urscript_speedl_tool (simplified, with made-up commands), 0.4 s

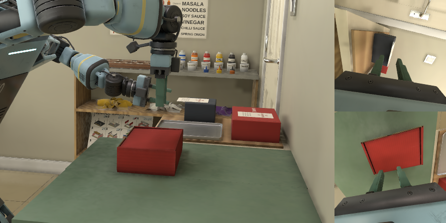R -8 220 1190, -1 100 0, 12 0 99, 36. L 11 302 1721, 98 16 -12, 16 -99 -3, 35. Base. Camera 1192, 1 20 98, 100 -4 0

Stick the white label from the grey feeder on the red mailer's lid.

right: speedl(in_tool([0.000, 0.000, 0.000, 0.00, 0.00, 0.00]), a=5)
right: rq_move(171)
left: speedl(in_tool([-0.017, -0.002, 0.085, -0.23, -0.05, -0.01]), a=5)
left: rq_move(195)
set_base([0.000, 0.000, 0.000])
